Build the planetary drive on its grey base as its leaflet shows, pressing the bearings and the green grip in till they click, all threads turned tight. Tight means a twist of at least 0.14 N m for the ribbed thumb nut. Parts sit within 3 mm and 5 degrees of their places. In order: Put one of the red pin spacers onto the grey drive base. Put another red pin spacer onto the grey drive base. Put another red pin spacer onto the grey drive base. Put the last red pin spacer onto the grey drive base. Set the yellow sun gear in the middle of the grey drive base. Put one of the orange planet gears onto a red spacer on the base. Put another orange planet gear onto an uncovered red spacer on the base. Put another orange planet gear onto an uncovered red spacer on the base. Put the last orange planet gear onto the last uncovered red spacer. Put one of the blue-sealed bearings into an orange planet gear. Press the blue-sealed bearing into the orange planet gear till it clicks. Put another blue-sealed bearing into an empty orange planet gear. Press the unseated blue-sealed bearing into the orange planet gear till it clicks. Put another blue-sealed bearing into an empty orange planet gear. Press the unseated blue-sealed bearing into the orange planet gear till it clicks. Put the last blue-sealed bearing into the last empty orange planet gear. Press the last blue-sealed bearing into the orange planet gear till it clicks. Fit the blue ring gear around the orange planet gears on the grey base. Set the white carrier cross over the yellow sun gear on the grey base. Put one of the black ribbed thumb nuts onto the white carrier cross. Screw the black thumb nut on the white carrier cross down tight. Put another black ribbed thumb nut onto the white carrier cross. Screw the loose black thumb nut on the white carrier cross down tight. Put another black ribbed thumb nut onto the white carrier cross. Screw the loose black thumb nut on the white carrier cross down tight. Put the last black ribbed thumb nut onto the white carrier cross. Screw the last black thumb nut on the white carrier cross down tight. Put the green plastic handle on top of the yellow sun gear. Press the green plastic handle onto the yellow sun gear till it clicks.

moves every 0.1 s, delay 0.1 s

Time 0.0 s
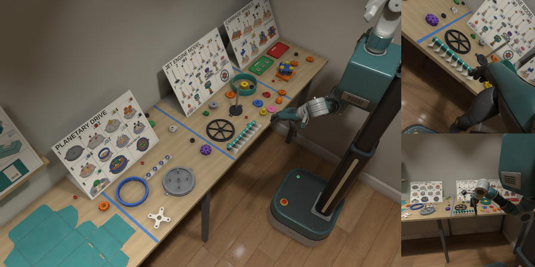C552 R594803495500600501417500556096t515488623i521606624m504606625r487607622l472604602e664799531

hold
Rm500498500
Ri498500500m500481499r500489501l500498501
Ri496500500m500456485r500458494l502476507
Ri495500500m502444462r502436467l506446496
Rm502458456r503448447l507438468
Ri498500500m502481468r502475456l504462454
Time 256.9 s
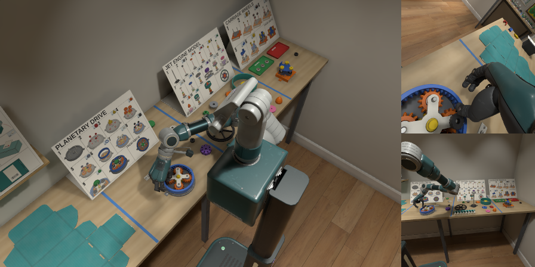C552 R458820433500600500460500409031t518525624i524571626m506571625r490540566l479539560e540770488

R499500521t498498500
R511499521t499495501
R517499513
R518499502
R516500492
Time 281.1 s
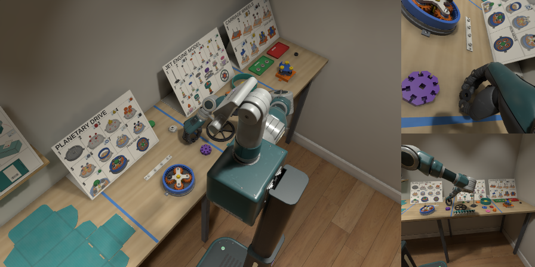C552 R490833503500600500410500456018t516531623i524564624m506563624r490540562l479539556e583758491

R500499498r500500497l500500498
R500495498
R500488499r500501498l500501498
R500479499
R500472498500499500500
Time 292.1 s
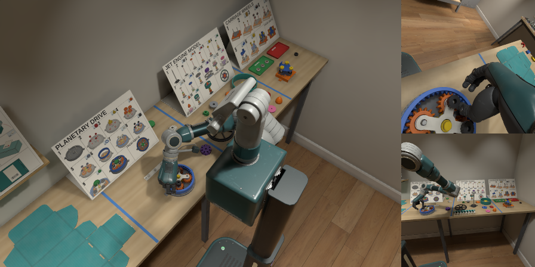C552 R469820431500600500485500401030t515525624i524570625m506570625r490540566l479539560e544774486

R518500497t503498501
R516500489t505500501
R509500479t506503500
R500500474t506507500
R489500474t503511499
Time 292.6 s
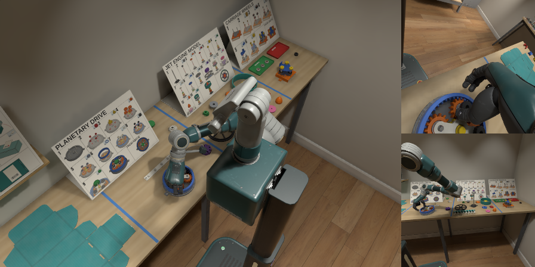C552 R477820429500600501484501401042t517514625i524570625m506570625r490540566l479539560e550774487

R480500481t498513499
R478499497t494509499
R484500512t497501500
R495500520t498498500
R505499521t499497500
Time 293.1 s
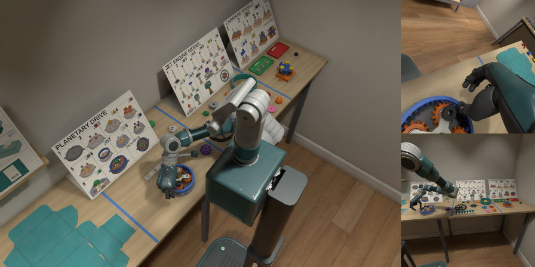C552 R469821425501600501485501401028t516527624i524570625m506570625r490540566l479539560e542776484

R513499515t499498500
R517500507
R518501497t503498500
R516500488
R509500479t506502500
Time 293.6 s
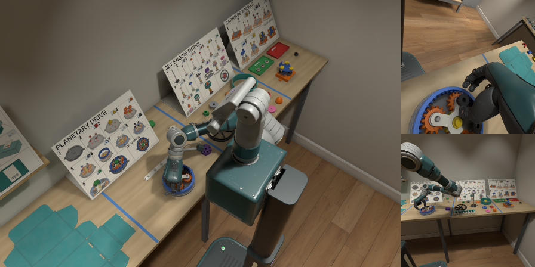C552 R475821432500600501485501401036t511519624i524570625m506570625r490540566l479539560e549773487

R501500474t506507500
R490500474t503511499
R480500481t499514499
R477499497t495510499
R483500511t497502500
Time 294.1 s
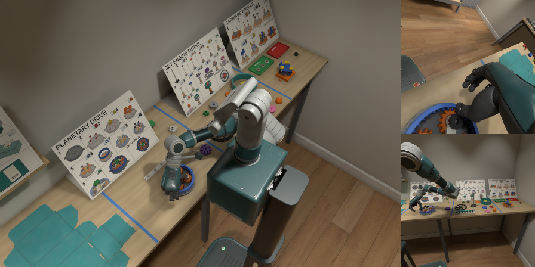C552 R471821423500600501485501401030t518525624i524570625m506570625r490540566l479539560e545777483

R495500520t497498500
R506499522t498496500
R514499515
R517500506
R517501496
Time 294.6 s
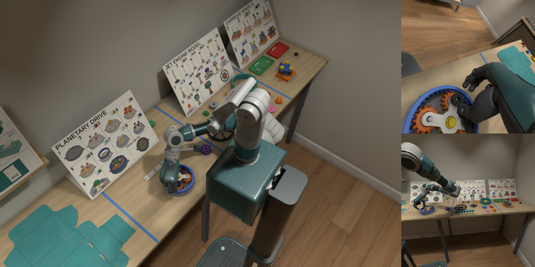C552 R472821433500600500485500401032t512523624i524570625m506570625r490540566l479539560e546774486

R515501488t505500501
R509500479t506503500
R501500474t506508500
R490500474t503512499
R480500481t498514499
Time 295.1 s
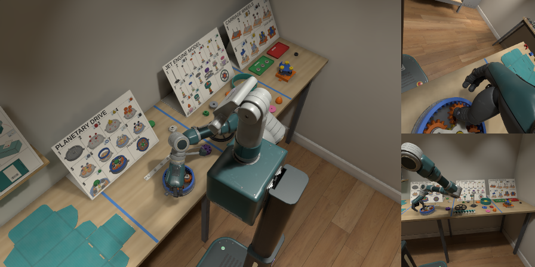C552 R477821427501600501484501401042t519513625i524570625m506570625r490540566l479539560e549775486

R477499497t495510498
R483500511t497501500
R495500520t498497500
R506499522
R514499516
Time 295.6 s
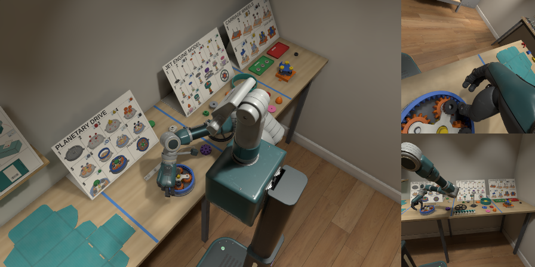C552 R469821429500600500485500401030t516525624i524570625m506570625r490540566l479539560e542776484

R517499508t500498500
R513494507
R507491508t504500500
R502498506
R500509501500500500500t501501500
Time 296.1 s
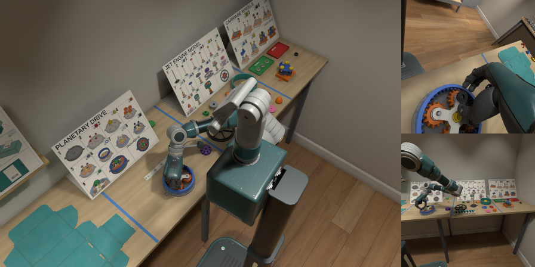C552 R474818436500600501485501401032t515523624i524570625m506570625r490540566l479539560e550772488

R500509498
hold
Rt499499500
hold
R500500499500499500500
R500501498500493500500t499499501
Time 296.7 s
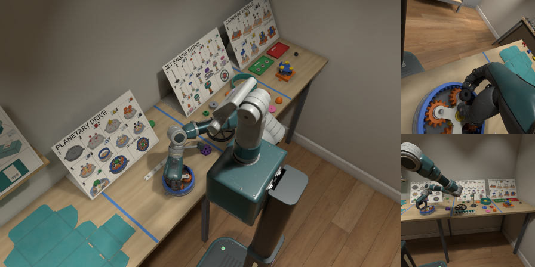C552 R474821436500600500485500401031t515524624i524570625m506570625r490540566l479539560e550773488

R500501498500485500500
R500501498500474500500
R499500499500465500500t499502500i500497500m500498500
R499500499500461500500t500506500i500495500m500495500
R499500499500462500500i500495500
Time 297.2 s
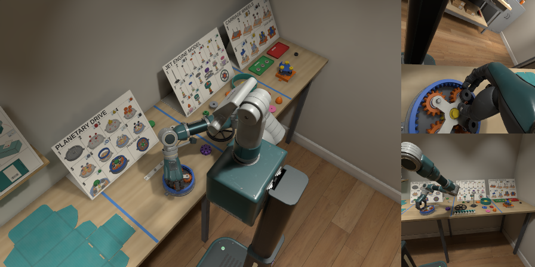C552 R474821436500600500528500404029t515525625i524569625m506569625r490540566l479539560e541772487

R500500499500470500500i500496500m500495500
R500500499500481500500t500504498i500498499m500499499l500500499
R500500499501499500500t500511496i499494498m500496498r500501498l500500498
R501500499501517500500t500512496i499493498m500496498r500500497l501500497
R502500499500535500500t501516495i498490497m500493497
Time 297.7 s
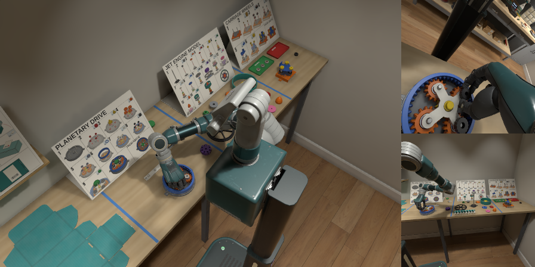C552 R474822435500600500559500419019t516532623i524566625m506565624r490540566l479539559e530771485

R502500498500547500500t504525490i498485495m500488495r500500497l501500497
R502499498500553500500r500500497
R501499498500555500500t505526490i498486496l500500497
R501499497500555500500t505524491r500500497
R502499497500555500500t505522491i497488496m499490496l500500498
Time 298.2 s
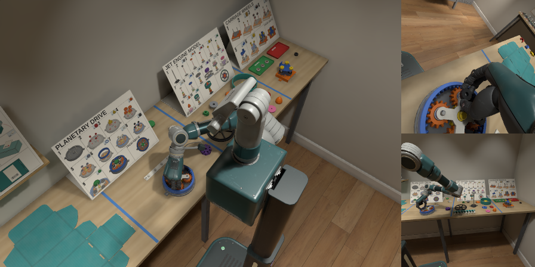C552 R475822436501600501470501405016t514533623i525564625m506563624r490540561l479539554e552773487

R501500496500554501500t504519493i498490497m500492497r500501497l500501498
R501500496500554501500t504515495i498492497m500494498e537517474
R501499496500555501500t504513496i499493498m500496499e532527461
R500499496500553500500t503509498i499495499m500497499e523534450
R500499497500542500500t501503499i500498499m500499499
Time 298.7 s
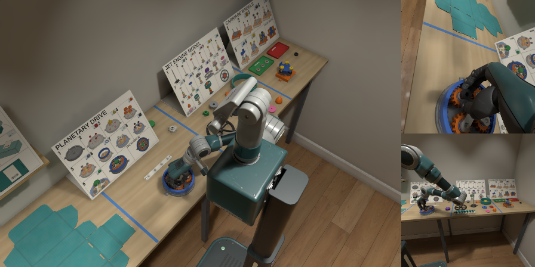C552 R475822436500600500406500465017t515532624i524564625m506564624r491541558l479540552e572780477

R500499498501528500500t500500499i500501500m500500499r500500501
R500500498501506500500t500499500m500501500
R499500498501485500500t501499500i500502500m500501500
R500500499501465500500t501498500i500503500m500502500
R500500499500452500500t501497500i500503500m500503500
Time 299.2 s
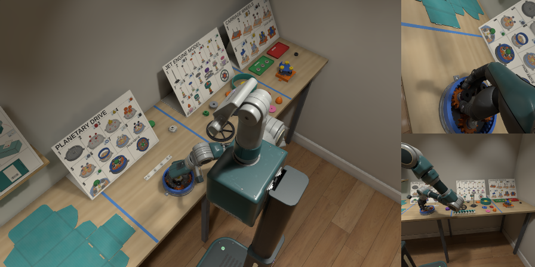C552 R475822435500600501401500489021t514529624i524566625m506566624r491541558l479540552e575787467

R500500500499447500500m500503500
R499500500499446500500t500497500r500500501l500500502e468473535
R499499499499445500500m500500501r500500503l500500503
R499499498499445500500i500501500m500500501r499500504l500499503
R499499499499445500500t500499501r499500504l500500503
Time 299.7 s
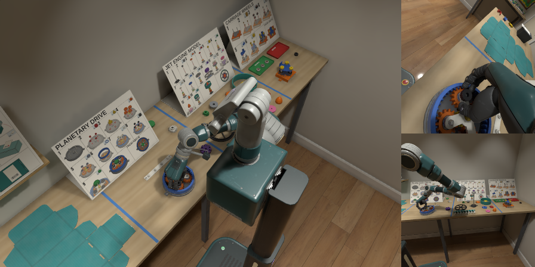C552 R475822436500600501445501417028t515526624i524568625m506569625r491541560l479540554e560772487

R499499499500444500500t500501501i500498500m500498500r500500505l500499505
R499500499500444500500t500503501i500496500m500495500
R499500498500447500500t500504500
R499500498500458499500t499500500i500501500m501500500
R500500499500472499500t500508498i499497499m500497498r500500499l500501499
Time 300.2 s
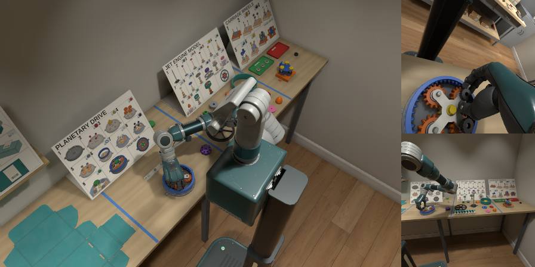C552 R474822436499600500540501408023t516528624i524567625m506565625r490541566l478539560e535770488

R501500499500494499500t501518494i498491497m500493496r500500497l501501498
R501500499500515500500t503528489i498486496m499487495l501501497
R502500499500535500500t503526489i498486496m499487495r500500497
R502500498500548500500t503519493i498489497m500490496r499500497l501500498
R502499498500554500500t503520493i498489497m500490496l500500498
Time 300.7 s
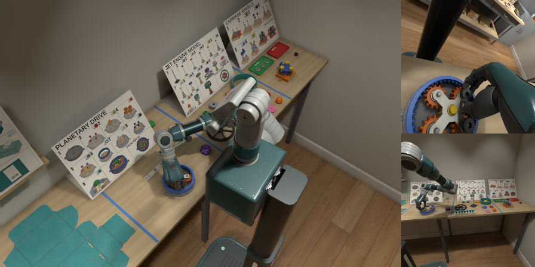C552 R474822436500600500538500407016t515533623i524565625m506564624r491541563l479540557e535770487

R502500497500555500500t504522492i498488497m500489496r500500497l500500498
R501500497500555500500t504522491l500500498
R501500497500555500500t504521492i499490497m500490496r500501497l500501498
R501500497500555500500t503517494i499492497m500492497l500501498e542510486
R501500496500554500500t503514496i499493498m500494498r500501497l500501498
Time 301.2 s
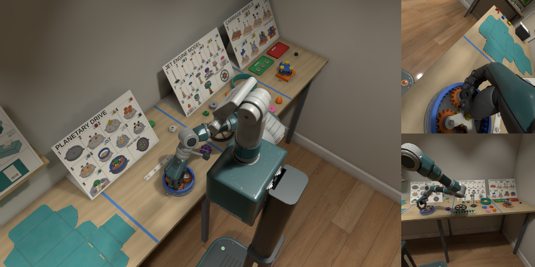C552 R475822436501600500435501424016t514533623i524564625m506563624r490541559l479540554e561772488

R501499496500554501500t503512496i499495498m500495498l500501498
R500499497501553501500t502509498i499496499m500496499e524534452
R500499497501543501500t501503499i500499499m500498499r500500501l500500501
R500499498500528500500t500500499i500501500m500501500
R499500498500506500500t501499500i500501500
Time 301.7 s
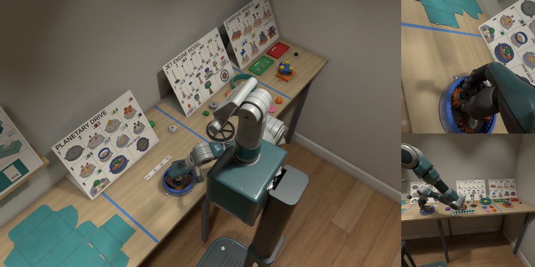C552 R475822435500600500400500501018t513531624i524565625m506565625r490541557l478541552e574785469

R499500498501486500500t501499500i500502500m500501500
R500500499501466500500t501499500i500503500m500502500
R500500499500452500500t501498500m500503500
R499500500499447500500i500501500m500503499
R499500501499446500500i500499500m500501500e468472534
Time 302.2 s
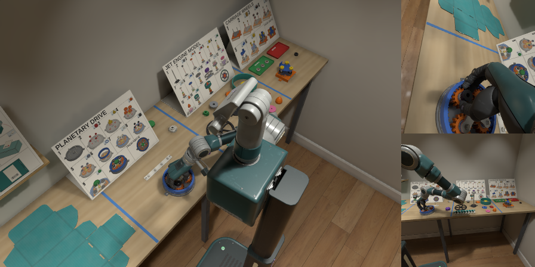C552 R475822435500600501412501453024t514528624i524568625m506568625r490541558l478541553e571778479

R499499500499445500500t500497500i500500501r500499503l500500502
R499499498499445500500m500500501r500498503
R499499498499445500500i500501500r500499506l501498503
R498499499499445500500t498498501i500497500m500498500r500500506l501498505
R496499500500445501500i500495500m500495500
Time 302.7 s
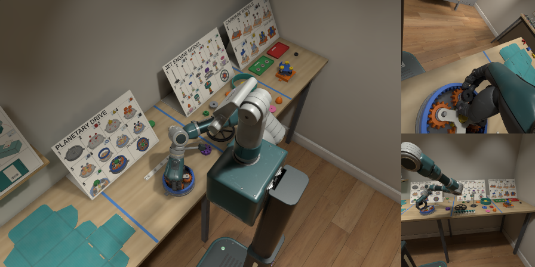C552 R475822435501600501482501402028t520526624i524568625m506569625r490540561l478541555e550769490

R495500500500446501500
R494500499500457500500i500495500m500495500l500500501
R493499498500472500500t487498500i499499499m500498499
R494499498500493501500t487507498i499494498m500494497r500500498l500500499
R496500498500512501500t491519493i498490496m500488494r500500497l501500497
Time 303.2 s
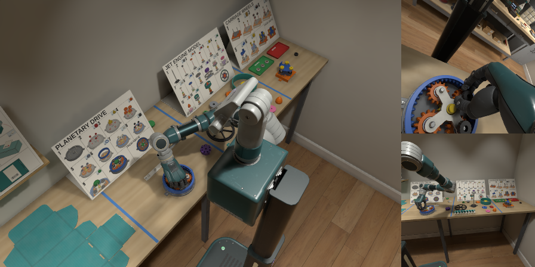C552 R475822436501600500558500419016t528532623i524562625m506565626r490540566l479539559e529768487

R500500499500530501500t501530488i497482494m499484493
R501500499501543501500t501527488r500500497l501501497
R500500498501549500500t501528488i497481493m499485493r500500497l500500498
R500500498500549500500l500500498
R500500498500549501500t501521492i498485495m501489496r499500497l500500498
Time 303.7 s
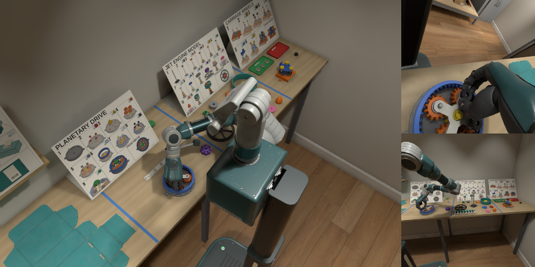C552 R475822436501600501497501400015t518533623i524563625m505562624r491540561l479539555e543770489

R501500498500549501500t501521492i497486495m501490496l500501498
R501500498500549500500r500501497l500501498
R501500498500549500500t504525490i497486495m499487494l500501498
R500500498501550500500t507529488i497485495m499484493r500501498e532518477
R499500500501548500500t507530487i497487495m499482492l500501499
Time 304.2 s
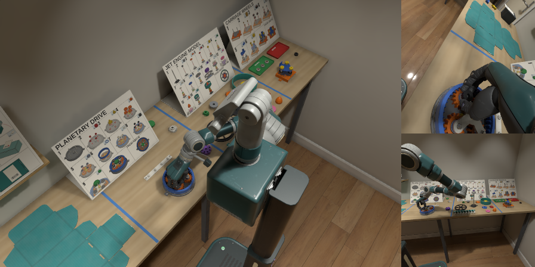C552 R476822435500600500425500433015t515532623i524559624m506565625r490541558l479540552e565772487

R499499501501539500500t508530487r499501499l500501499
R499499502501527500500t510530486i497490495
R498500504501514500500t505528487i498489496m498476490r500501499
Rt496516492i498490496m498479491r500501499
Ri498488496
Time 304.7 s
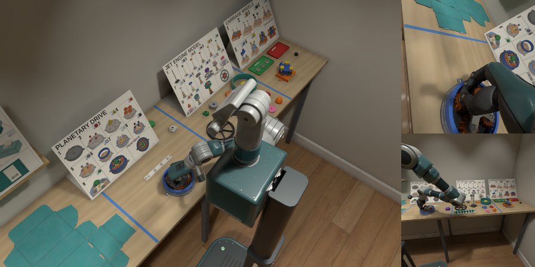C552 R475822433499600499401499487000t525549617i523555623m508562625r490542556l478542551e573782474

Rt494511496m497483493
Rt494508497i499489496m498484493r500501500
Rt493501500i499494498m499490495r500500502l500499501
Rt491486504i500505500m500500498r500499503l500499503
Rt489475506i501512500m500508499r500498508l501497506
Rt488472506i501512500m500509499r500499505l501498507
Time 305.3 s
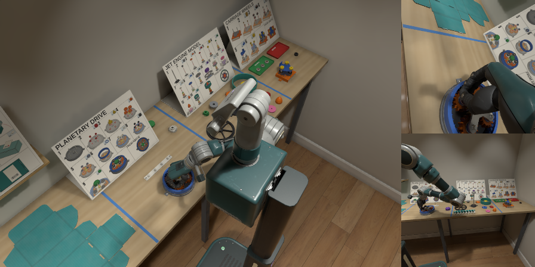C552 R474821434499600499401499487000t526549618i523559625m507563625r490542558l478541553e573782474

Rt486468506m500508500
Rt484469505m500503501r500500502
R501503501t490484501r500500502l500500501
Rt500501500m500499500r500500502
R500500497501500500500t504508500r500500502
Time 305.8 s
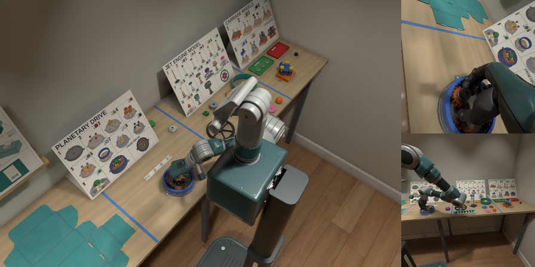C552 R476822436500600500401500488042t510513624i524570625m506571626r490541564l478539559e574782474

Rt505509500r500499501
Rr500499501
hold
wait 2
R500500498
R500500497
